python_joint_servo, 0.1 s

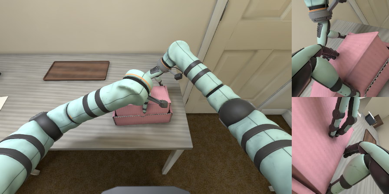R joints 67 19 -31 58 104 -98 -28, 581 -24 859, 0 0 -100, -3 100 0, 81, tips 13 -10 103, 17 89 104, 3 89 105. L joints 60 23 -48 113 71 -127 108, 470 -3 903, -1 -1 -100, -99 16 1, 81, tips 14 9 103, 17 -93 103, 3 -95 103. Torso joints 217. Base. Head 0 43. Camera 155 0 1332, 61 0 -79, 0 -100 0
right.servo_j([1.169, 0.330, -0.534, 1.019, 1.822, -1.706, -0.490])
right.gripper.move(0.081)
right.move_thumb(0.013, -0.010, 0.103)
right.move_index(0.017, 0.089, 0.104)
right.move_middle(0.003, 0.089, 0.105)
left.servo_j([1.051, 0.402, -0.846, 1.973, 1.234, -2.220, 1.887])
left.gripper.move(0.081)
left.move_thumb(0.014, 0.009, 0.103)
left.move_index(0.017, -0.093, 0.103)
left.move_middle(0.003, -0.095, 0.103)
torso.move(0.217)
base.move(0.000, 0.000, 0.000)
head.move(-0.002, 0.753)

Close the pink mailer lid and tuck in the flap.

right.servo_j([1.170, 0.331, -0.534, 1.024, 1.824, -1.708, -0.489])
right.move_thumb(0.015, -0.010, 0.103)
right.move_index(0.019, 0.090, 0.104)
right.move_middle(0.003, 0.090, 0.105)
left.servo_j([1.083, 0.365, -0.837, 1.890, 1.371, -2.310, 1.987])
left.gripper.move(0.074)
left.move_thumb(0.012, 0.005, 0.104)
left.move_index(0.018, -0.085, 0.106)
left.move_middle(0.004, -0.086, 0.106)
